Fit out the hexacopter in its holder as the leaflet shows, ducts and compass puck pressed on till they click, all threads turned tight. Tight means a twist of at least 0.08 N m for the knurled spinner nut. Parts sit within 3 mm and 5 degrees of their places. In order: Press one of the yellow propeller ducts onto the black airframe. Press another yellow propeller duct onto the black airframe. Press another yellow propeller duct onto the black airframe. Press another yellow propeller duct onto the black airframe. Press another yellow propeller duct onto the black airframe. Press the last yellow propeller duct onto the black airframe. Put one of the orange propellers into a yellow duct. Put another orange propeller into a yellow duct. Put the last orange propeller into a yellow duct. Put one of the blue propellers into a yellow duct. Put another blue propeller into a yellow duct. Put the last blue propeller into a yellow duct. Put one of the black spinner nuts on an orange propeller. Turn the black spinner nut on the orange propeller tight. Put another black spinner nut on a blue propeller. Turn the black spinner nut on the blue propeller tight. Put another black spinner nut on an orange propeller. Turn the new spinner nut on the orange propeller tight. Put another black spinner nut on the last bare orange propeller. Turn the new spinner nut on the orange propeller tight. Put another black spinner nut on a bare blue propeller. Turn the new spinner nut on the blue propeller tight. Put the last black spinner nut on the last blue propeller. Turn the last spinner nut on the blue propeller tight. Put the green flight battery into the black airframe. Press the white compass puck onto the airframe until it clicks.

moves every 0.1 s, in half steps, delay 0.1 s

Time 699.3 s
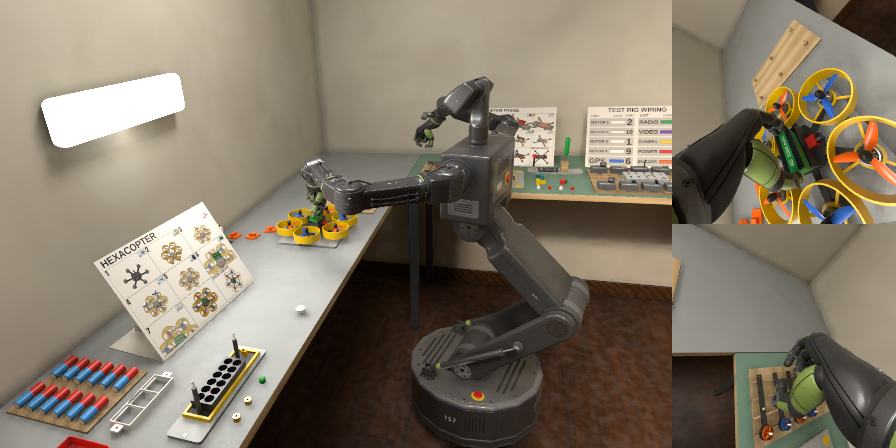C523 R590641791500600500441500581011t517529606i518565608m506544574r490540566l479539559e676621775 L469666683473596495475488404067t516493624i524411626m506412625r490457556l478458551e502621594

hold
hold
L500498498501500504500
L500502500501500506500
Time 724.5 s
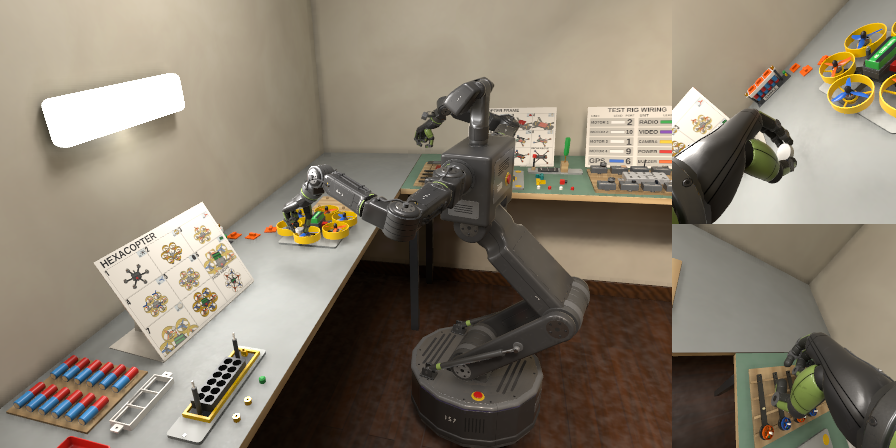C523 R590641791500600500441500581011t517529606i518565608m506544574r490540566l479539559e676621775 L460651613498600501584503446019t516471624i524440625m506436626r490457556l478459551e535623547

L499500579500538500500
L499498579500536500500
L501498582502536500500
L501498580502538500500e459488545
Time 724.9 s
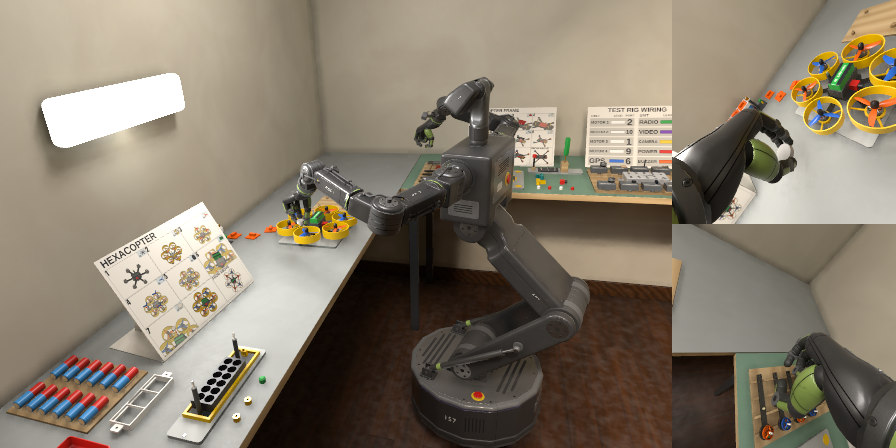C523 R590641791500600500441500581011t517529606i518565608m506544574r490540566l479539559e676621775 L460651633498600502562503422019t516471624i524440625m506436626r490457556l478459551e522622557

L500498577500538500500e458484549
L499498579500536500500
L501500582500536500500
L501498582500538500500
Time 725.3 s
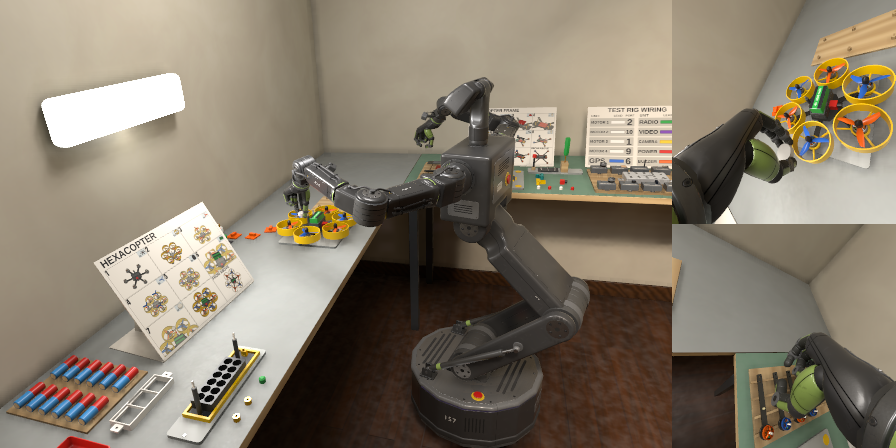C523 R590641791500600500441500581011t517529606i518565608m506544574r490540566l479539559e676622775 L460651649499600502541503409019t516471624i524440625m506436626r490457556l478459551e515619566

L501498580502538500500
L501498580502538500500
L502500578500536500500
L502502578500536500500
